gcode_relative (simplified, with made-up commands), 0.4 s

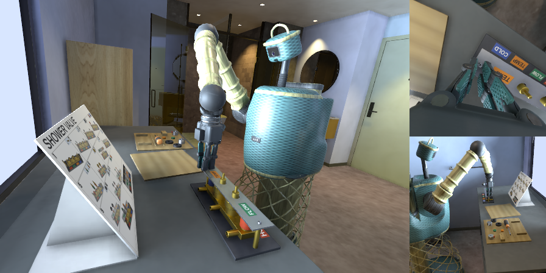R 649 145 90, -1 -1 -100, 5 100 -1, 14. Base. Camera 1075 663 364, -60 -76 -25, -80 60 9

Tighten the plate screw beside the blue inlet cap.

G91 G1 X-5.3 Y11.5 Z0.9 A0.3 B-0.3 C47.1 S14.3
